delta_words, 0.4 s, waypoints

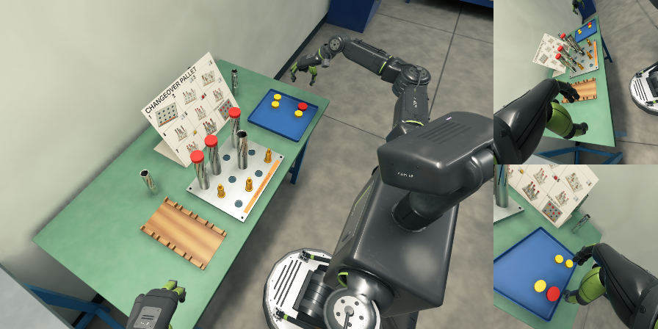R 243 786 966, 1 100 0, -91 1 41, 62, tips 15 8 124, 23 85 125, 7 86 125, -10 40 66, -22 39 60. L -154 641 51, 0 100 1, -10 1 -100, 52, tips 15 -14 124, 24 -80 125, 6 -80 125, -10 -40 66, -22 -39 59. Base. Camera 977, 0 83 56, 100 0 0

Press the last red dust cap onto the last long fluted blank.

R right 34 down 82 away 24 tipaway 0 close 1t500500500i500500500m499500500r500501499l500500500 L near 1 tipaway 0 open 1t500500499i500500500m501500501r500500500l500500500 B500500500
